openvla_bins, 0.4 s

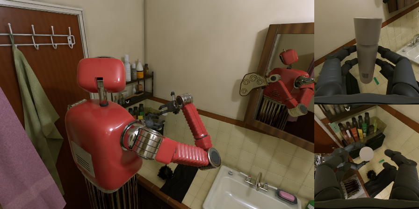R 70 41 1086, -35 28 89, 91 -10 39, 85, tips 18 -50 147, 18 51 147, -18 51 147, -18 -51 147. L 28 115 1183, 83 -11 55, 45 71 -54, 42, tips 18 29 146, 18 -28 146, -18 -27 146, -18 29 146. Camera 1106, 2 -92 -39

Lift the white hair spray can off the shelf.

127 130 130 128 128 128 171 128 128 128 128 128 128 128 128 128 128 128 128 131 132 127 127 131 130 54 128 128 128 128 128 128 128 128 128 128 128 128
